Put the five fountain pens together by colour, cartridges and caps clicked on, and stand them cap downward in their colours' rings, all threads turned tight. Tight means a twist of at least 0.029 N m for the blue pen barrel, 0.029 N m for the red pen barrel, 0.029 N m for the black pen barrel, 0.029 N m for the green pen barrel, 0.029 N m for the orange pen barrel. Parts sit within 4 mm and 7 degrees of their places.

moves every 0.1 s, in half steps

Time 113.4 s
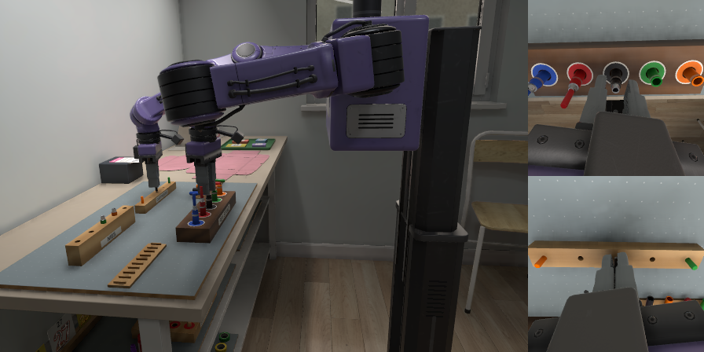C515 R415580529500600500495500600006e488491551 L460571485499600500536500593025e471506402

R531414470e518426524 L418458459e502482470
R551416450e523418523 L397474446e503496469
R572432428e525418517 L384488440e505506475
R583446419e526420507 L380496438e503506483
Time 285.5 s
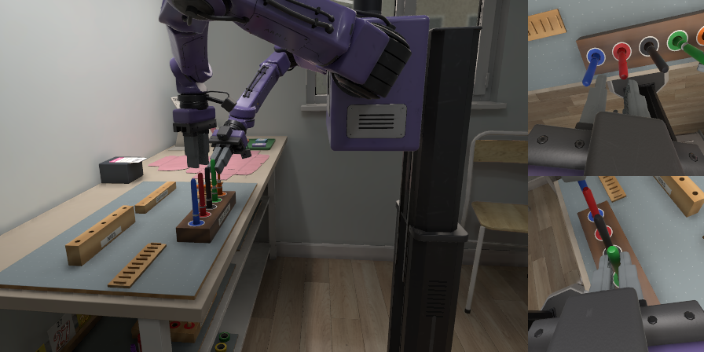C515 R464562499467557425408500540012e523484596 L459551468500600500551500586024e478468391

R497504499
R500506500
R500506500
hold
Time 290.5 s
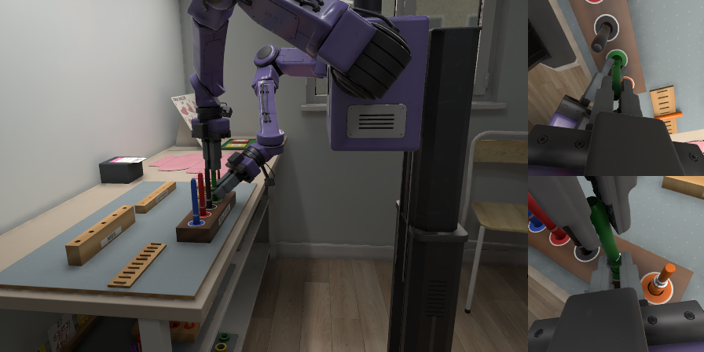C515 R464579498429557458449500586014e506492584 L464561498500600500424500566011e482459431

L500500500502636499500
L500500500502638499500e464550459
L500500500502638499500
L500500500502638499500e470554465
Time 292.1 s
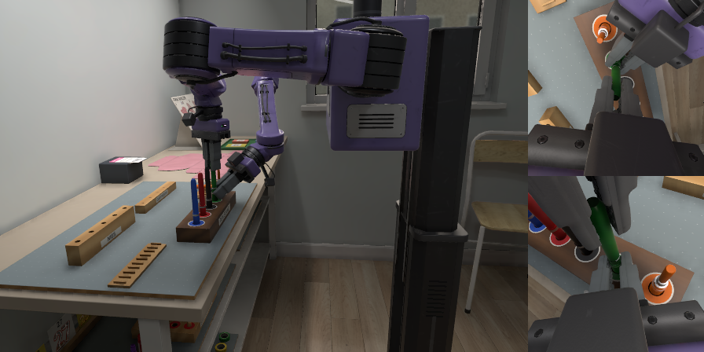C515 R464579498429557458449501586014e506492584 L464561498500600499573500431011e469491416

L500502500502638499500
L500502500502638499500e499548496
L500500500502638499500
L500500500502640499500e502548492
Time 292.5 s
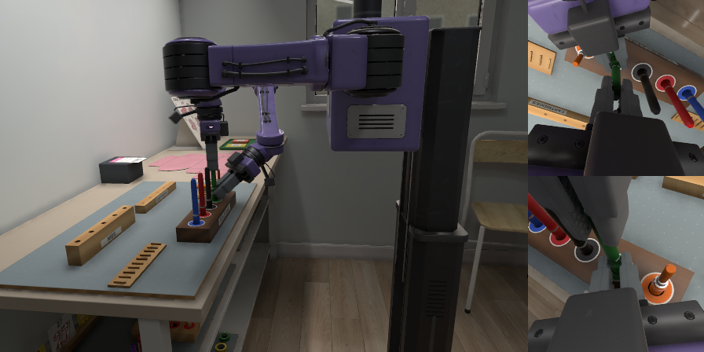C515 R464579498429557458449501586014e506492584 L464561498500600500501500400011e469498415

L503500501502640499500
L503500501500640500500e504548499
L501500502501638502500
L501502502502638499500e506544498
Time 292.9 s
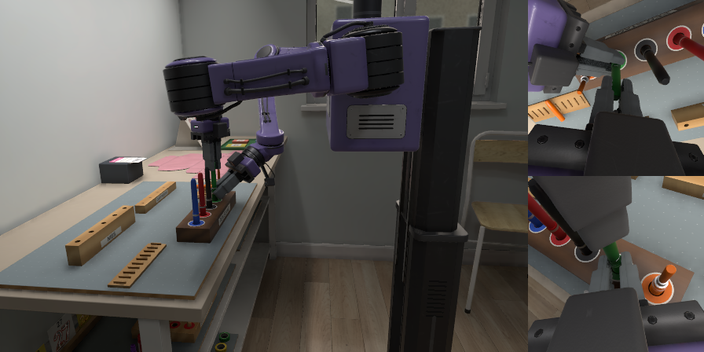C515 R464579498429557458449501586014e506492584 L464561498500600499429500430011e470506415

L500502500502638499500e507544500
L500502500502640499500
L500500500502638499500e508540502
L500502500502624499500
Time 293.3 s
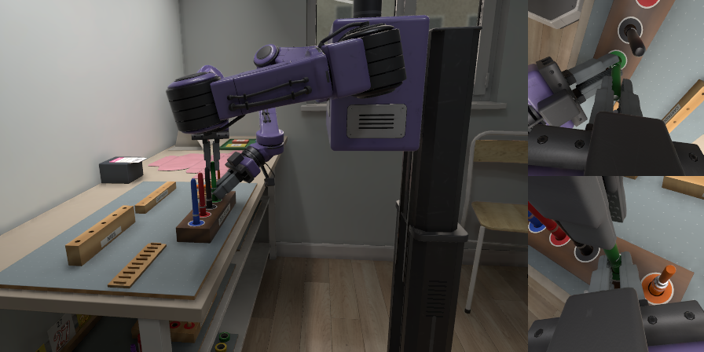C515 R464579498429557458449500586014e506492584 L464561498500600500400500502011e471512415

L501500502500610500500e509536503
L503500501500594500500e518560510
L501500502500564500500e522566512
L500502500502534499500
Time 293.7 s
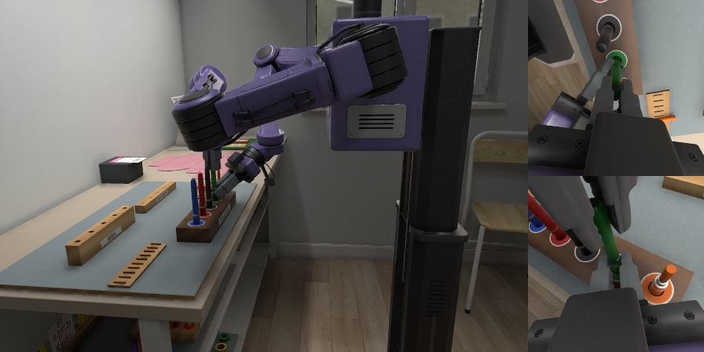C515 R464579498429557458449500586014e506492584 L464561498500600500417500556011e473520416

hold
hold
hold
hold
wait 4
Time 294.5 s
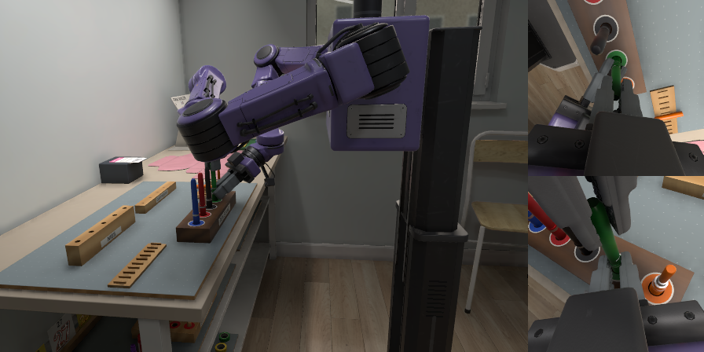C515 R464579498429557458449500586014e506492584 L464561498500600500420500560011e474523416

L501500502500500500510
hold
hold
hold
L502500499500474500500
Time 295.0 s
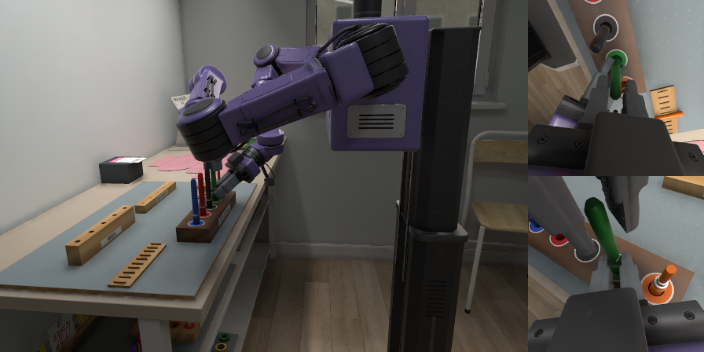C515 R464579498429557458449501586014e506492584 L464562498500600500420500560021e474523417

L502500499500430500500
L499500498500390500500e489470491
L499500498500366500500
L500500500500360500500e490468492
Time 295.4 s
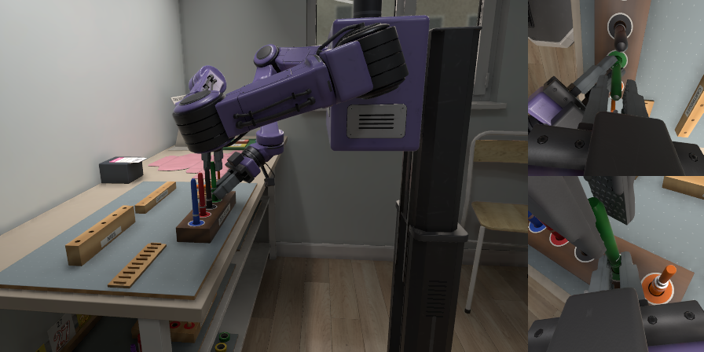C515 R464579498429557458449500586014e506492584 L464562498500600500401500514021e473519415

L500500500500356500500
L500498500500356500500e489460495
L500498500500356500500e491460497
L500498500500358500500
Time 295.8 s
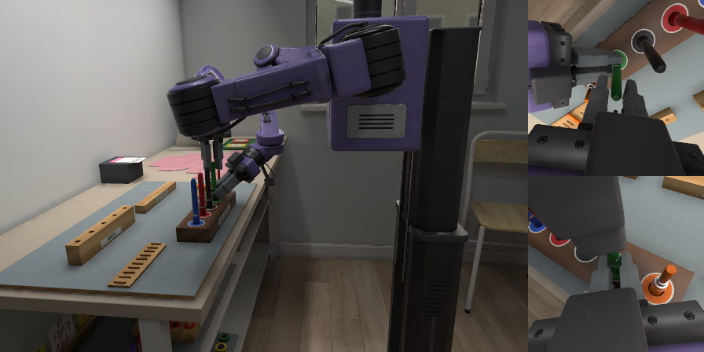C515 R464579498429557458449500586014e506492584 L464562498500600500422500437021e471512414

L500500500500358500500e493460500
L500500500500358500500
L502500499500356500500e495462496
L499500498500356500500
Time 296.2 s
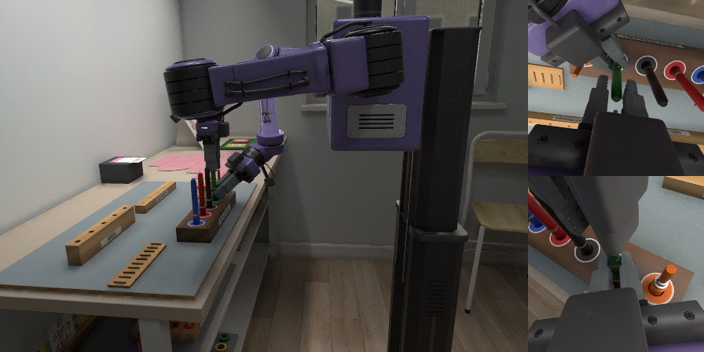C515 R464579498429557458449500586014e506492584 L464562498500600500493500400021e470505414

L500500500499356498500e497462499
L500498500499358498500
L500498500499358498500e499460506
L500498500500358500500
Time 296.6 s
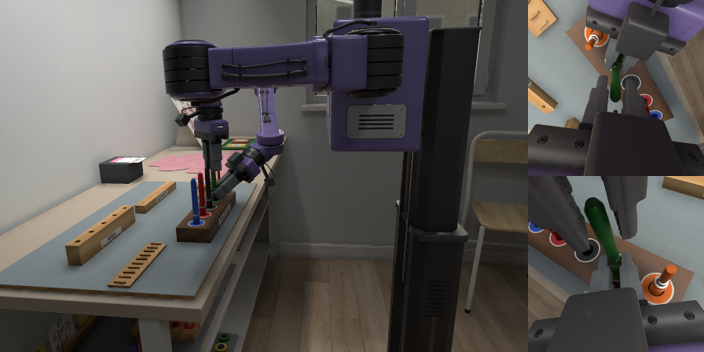C515 R464579498429557458449501586014e506492584 L464562498500600500568500427021e469497415

L500500500500358500500e501460502
L500500500500358500500
L500500500500356500500e504456509
L500500500500356500500e505454511
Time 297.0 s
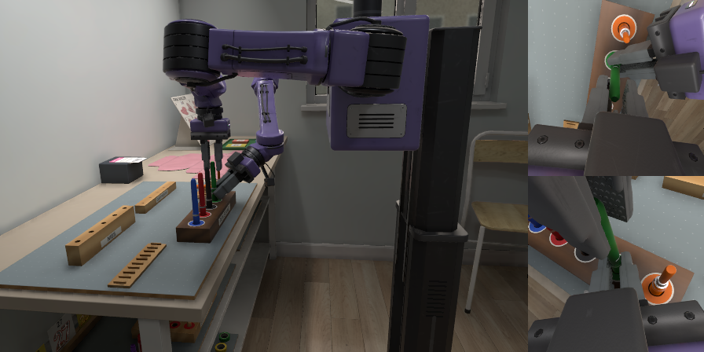C515 R464579498429557458449500586014e506492584 L464562498500600500600500500021e469490416

L502500499500356500500
L502498499499382498500e507462510
L500498500499426498500
hold
